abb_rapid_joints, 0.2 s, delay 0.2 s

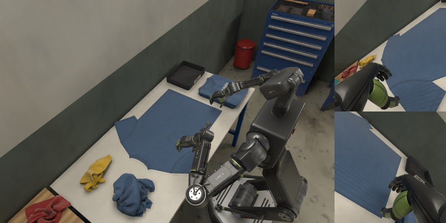R joints 46 63 -62 124 36 -69 59, 444 -243 86, 0 0 -100, 100 4 0, 57, tips 15 11 124, 21 83 125, 4 83 125, -12 84 122, -27 86 109. L joints 43 65 -46 144 42 -96 75, 373 246 170, 0 0 -100, -98 -20 0, 58, tips 15 -10 124, 21 -83 125, 4 -83 125, -12 -84 122, -27 -82 111. Torso joints 437. Base. Camera -42 883 1294, 45 -52 -73, -80 -60 -6
T_ROB_R: MoveAbsJ [45.8,63.2,-62.2,123.9,36.4,-69.0,59.4], vmax, fine, tool0;
T_ROB_R: g_MoveTo 57.5;
T_ROB_R: Set_thumb [15.1,10.8,124.4];
T_ROB_R: Set_index [20.9,83.3,125.3];
T_ROB_R: Set_middle [4.2,83.3,125.3];
T_ROB_R: Set_ring [-12.3,84.3,121.6];
T_ROB_R: Set_little [-27.3,86.1,109.2];
T_ROB_L: MoveAbsJ [42.9,65.0,-46.0,143.7,42.0,-96.3,74.6], vmax, fine, tool0;
T_ROB_L: g_MoveTo 57.8;
T_ROB_L: Set_thumb [15.3,-10.2,124.3];
T_ROB_L: Set_index [21.0,-83.1,125.2];
T_ROB_L: Set_middle [4.3,-82.9,125.1];
T_ROB_L: Set_ring [-12.3,-84.2,121.5];
T_ROB_L: Set_little [-26.9,-82.3,111.0];
Set_torso [437.0];
Set_base [0.0,0.0,0.0];

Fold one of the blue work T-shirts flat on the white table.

T_ROB_R: MoveAbsJ [44.9,62.8,-62.6,123.0,35.2,-68.0,59.5], vmax, fine, tool0;
T_ROB_R: g_MoveTo 46.9;
T_ROB_R: Set_thumb [15.1,17.3,124.4];
T_ROB_R: Set_index [20.9,80.3,125.3];
T_ROB_R: Set_middle [4.2,81.8,125.3];
T_ROB_R: Set_ring [-12.3,81.6,121.6];
T_ROB_R: Set_little [-27.3,84.1,109.2];
T_ROB_L: MoveAbsJ [39.2,64.1,-48.7,143.7,36.2,-95.3,76.9], vmax, fine, tool0;
T_ROB_L: g_MoveTo 45.9;
T_ROB_L: Set_thumb [15.3,-18.4,124.3];
T_ROB_L: Set_index [21.0,-79.6,125.2];
T_ROB_L: Set_middle [4.3,-81.4,125.1];
T_ROB_L: Set_ring [-12.3,-82.2,121.5];
T_ROB_L: Set_little [-27.9,-84.2,109.0];
Set_base [0.0,0.1,0.0];
